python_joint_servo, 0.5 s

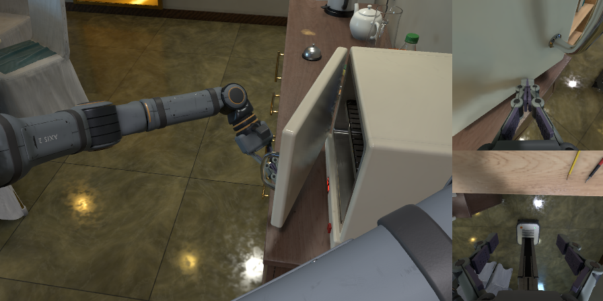R joints 106 -22 11 7 -116 25, 607 23 1279, 0 0 -100, 0 -100 0, 106. L joints 16 63 48 104 -72 -102, 516 611 960, 60 -38 -70, -72 -63 -27, 0. Torso joints 767. Camera 491 -100 1631, -11 76 -64, 99 16 1
right.servo_j([1.856, -0.391, 0.187, 0.119, -2.019, 0.428])
right.gripper.move(0.106)
left.servo_j([0.280, 1.098, 0.832, 1.808, -1.250, -1.774])
left.gripper.move(0.000)
torso.move(0.767)

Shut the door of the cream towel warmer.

right.servo_j([1.855, -0.392, 0.190, 0.119, -2.021, 0.429])
left.servo_j([0.400, 0.948, 0.829, 1.701, -1.044, -2.020])
